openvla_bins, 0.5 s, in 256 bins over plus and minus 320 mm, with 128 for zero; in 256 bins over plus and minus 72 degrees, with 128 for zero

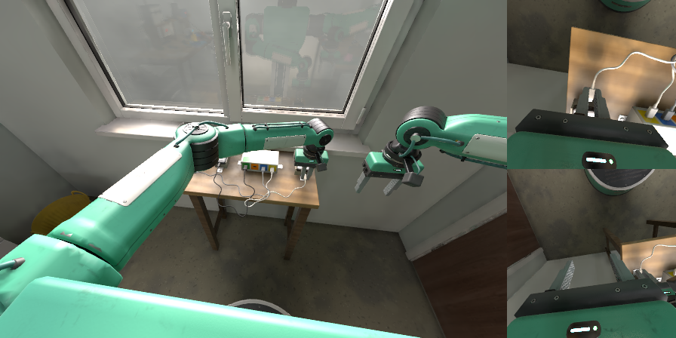R 348 59 525, 1 70 72, -99 -8 9, 70. L 208 28 725, 1 69 72, -99 -9 10, 11. Base. Head 7 46. Camera 1324, 0 -69 -72

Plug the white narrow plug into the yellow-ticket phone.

128 128 128 128 128 128 162 129 123 134 128 128 128 0 128 128 128 128 128
